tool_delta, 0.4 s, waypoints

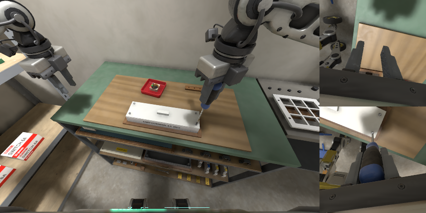R 142 240 235, 0 100 0, 91 0 41, 29. L -336 280 327, 0 100 0, 20 0 98, 32. Base. Head 0 50. Camera 449, 0 77 64, 100 0 0

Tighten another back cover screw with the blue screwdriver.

R500500507500500473471 L500500500 B500500500 E500500
